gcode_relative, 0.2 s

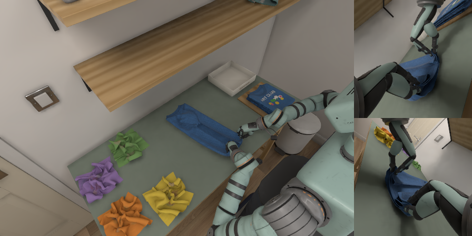R 405 -61 818, 17 18 -97, 68 69 25, 0, tips 14 28 103, 18 39 104, 4 38 105. L 384 44 819, 23 -10 -97, -88 40 -25, 0, tips 14 -31 104, 18 -43 106, 3 -40 106. Base. Camera 127 509 1720, 52 -35 -78, -63 -78 -7

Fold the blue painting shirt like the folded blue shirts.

T1 G91 G1 X0.1 Y-0.2 Z2.6 A-0.2 B0.2 C0.1 S0.0
T2 G91 G1 X-0.8 Y-0.2 Z3.0 A-0.1 B0.4 C0.0 S0.0
